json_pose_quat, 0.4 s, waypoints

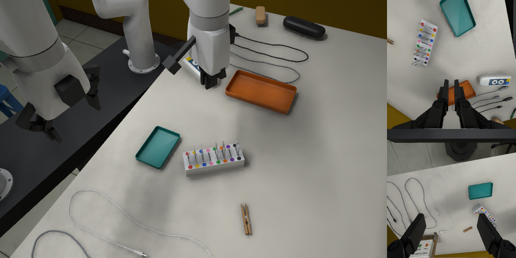R 369 -130 255, 0 0 -100, 0 100 0, 89. L 487 153 207, -1 0 -100, -94 35 1, 10. Camera 782 -278 690, -38 47 -79, 80 59 -4
{"right": {"position": [0.369, -0.130, 0.255], "rotation": [0.001, 0.001, 1.000, -0.001], "gripper": 0.089}, "left": {"position": [0.487, 0.153, 0.207], "rotation": [0.001, 0.569, -0.822, -0.003], "gripper": 0.010}}

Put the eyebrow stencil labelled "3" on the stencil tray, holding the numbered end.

{"right": {"position": [0.369, -0.129, 0.255]}, "left": {"position": [0.525, 0.118, 0.187], "rotation": [0.000, 0.748, -0.663, 0.000]}}
